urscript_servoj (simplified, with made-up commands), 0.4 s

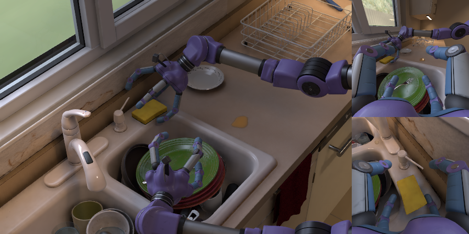R joints 59 21 32 -145 72 -126, 910 -409 76, 67 42 -61, 1 -83 -56, 135, tips 0 -77 179, 77 0 179, 1 77 179, -78 0 179. L joints 53 -6 38 122 -110 81, 727 -82 178, -9 -100 0, -71 6 70, 116, tips 0 68 179, 67 0 179, 0 -67 179, -67 0 179. Camera 502 1104 1362, 15 -74 -66, -98 -17 -3
right: servoj([1.0219, 0.3705, 0.5643, -2.5381, 1.2596, -2.1918])
right: rq_move(79)
right: set_thumb([0.000, -0.077, 0.179])
right: set_index([0.077, 0.000, 0.179])
right: set_middle([0.001, 0.077, 0.179])
right: set_ring([-0.078, 0.000, 0.179])
left: servoj([0.9202, -0.1047, 0.6559, 2.1261, -1.9216, 1.4101])
left: rq_move(104)
left: set_thumb([0.000, 0.068, 0.179])
left: set_index([0.067, 0.000, 0.179])
left: set_middle([0.000, -0.067, 0.179])
left: set_ring([-0.067, 0.000, 0.179])

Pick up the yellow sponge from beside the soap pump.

right: servoj([1.0026, 0.3713, 0.5952, -2.5383, 1.2677, -2.1800])
right: rq_move(78)
right: set_index([0.078, 0.000, 0.179])
right: set_middle([0.000, 0.078, 0.179])
left: rq_move(131)
left: set_thumb([0.000, 0.062, 0.178])
left: set_index([0.059, 0.000, 0.178])
left: set_middle([0.000, -0.059, 0.178])
left: set_ring([-0.059, 0.000, 0.178])
